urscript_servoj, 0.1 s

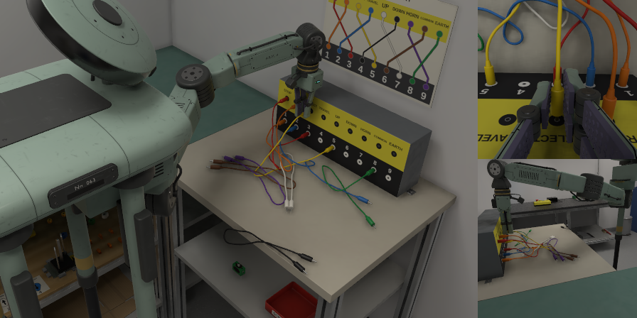R joints -39 104 83 60 -97 -100 -23, 866 85 147, 5 0 -100, 0 100 0, 11. Torso joints 617. Base. Camera -312 -833 997, 57 58 -58, 73 -68 3
servoj([-0.6762, 1.8124, 1.4464, 1.0512, -1.7015, -1.7539, -0.3996])
rq_move(231)
set_torso([0.617])
set_base([0.000, 0.000, 0.0000])

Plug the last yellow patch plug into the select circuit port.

servoj([-0.6488, 1.8109, 1.4513, 1.0009, -1.6899, -1.7526, -0.3757])
rq_move(255)
